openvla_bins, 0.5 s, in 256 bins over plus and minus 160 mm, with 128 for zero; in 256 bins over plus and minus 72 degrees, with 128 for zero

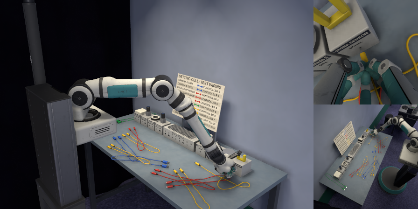R 394 361 1590, 47 54 70, -53 81 -27, 7, tips 0 -10 146, 9 -2 146, 8 11 147, -6 8 146, -10 -3 146. Base. Camera 1748, 0 -94 -34

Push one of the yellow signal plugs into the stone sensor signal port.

121 131 122 128 128 128 0 128 128 128 128 128 128 128 128 128 128 128 128 128 128 128 128 128 128
